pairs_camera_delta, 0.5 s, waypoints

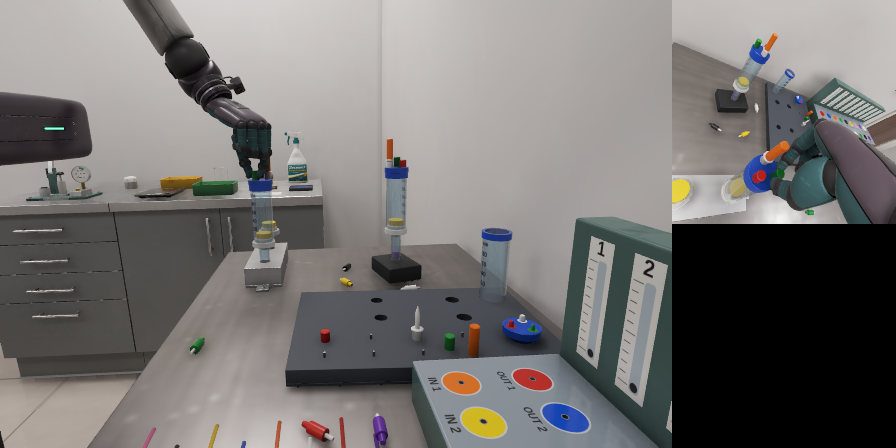R -150 -99 728, 7 98 21, 90 3 -44, 1, tips 15 34 125, 16 57 126, 7 44 71, -10 40 63, -21 39 57. Base. Camera 290, -3 -97 -23

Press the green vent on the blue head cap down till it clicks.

position x=+0 y=-5 z=-1 grip=-1 thumb thumb_x=+1 thumb_y=+6 thumb_z=-2 index index_x=+1 index_y=-5 index_z=-2 middle middle_x=+0 middle_y=+0 middle_z=-5 ring ring_x=+0 ring_y=+1 ring_z=-4 little little_x=+1 little_y=+1 little_z=-3
